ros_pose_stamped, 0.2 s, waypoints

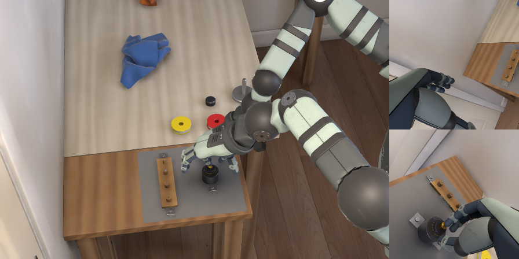R 516 -75 69, 1 0 -100, 93 37 1, 15, tips 13 25 105, 20 53 105, 6 53 106, -8 34 55. L 478 129 319, 0 0 -100, -100 0 0, 81, tips 13 10 103, 18 -89 104, 3 -89 105, -11 -90 102. Base. Camera 309 871 1327, 17 -63 -76, -97 -24 -2
right_pose: {position: {x: 0.5158, y: -0.0745, z: 0.0691}, orientation: {x: 0.563, y: 0.827, z: 0.003, w: 0.003}}
right_gripper: {position: 0.0153}
right_thumb: {thumb_x: 0.0129, thumb_y: 0.0251, thumb_z: 0.1048}
right_index: {index_x: 0.0197, index_y: 0.0526, index_z: 0.1050}
right_middle: {middle_x: 0.0056, middle_y: 0.0533, middle_z: 0.1057}
right_ring: {ring_x: -0.0083, ring_y: 0.0338, ring_z: 0.0551}
left_pose: {position: {x: 0.4780, y: 0.1288, z: 0.3187}, orientation: {x: 0.707, y: -0.707, z: -0.001, w: 0.000}}
left_gripper: {position: 0.0806}
left_thumb: {thumb_x: 0.0126, thumb_y: 0.0103, thumb_z: 0.1033}
left_index: {index_x: 0.0178, index_y: -0.0890, index_z: 0.1043}
left_middle: {middle_x: 0.0034, middle_y: -0.0895, middle_z: 0.1053}
left_ring: {ring_x: -0.0106, ring_y: -0.0901, ring_z: 0.1021}
base: {forward: 0.0000, left: 0.0000, turn_left: 0.000}

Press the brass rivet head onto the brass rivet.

right_pose: {position: {x: 0.5148, y: -0.0746, z: 0.0640}, orientation: {x: 0.563, y: 0.827, z: 0.002, w: 0.002}}
right_gripper: {position: 0.0151}
right_thumb: {thumb_x: 0.0128, thumb_y: 0.0252, thumb_z: 0.1048}
right_index: {index_x: 0.0197, index_y: 0.0527, index_z: 0.1050}
right_middle: {middle_x: 0.0056, middle_y: 0.0533, middle_z: 0.1058}
right_ring: {ring_x: -0.0083, ring_y: 0.0338, ring_z: 0.0552}
left_pose: {position: {x: 0.4781, y: 0.1287, z: 0.3187}, orientation: {x: 0.707, y: -0.707, z: -0.001, w: 0.000}}
